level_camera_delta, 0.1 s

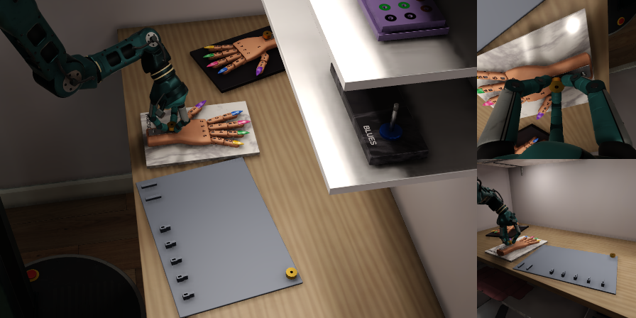R -170 1323 1406, 0 100 0, -77 0 64, 20, tips 0 -18 152, 15 9 152, -16 9 152. Base. Camera 1389, 0 72 70, 100 0 0

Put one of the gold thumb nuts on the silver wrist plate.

R501500501500555500485t500510495i487492493m513490492 B500500500
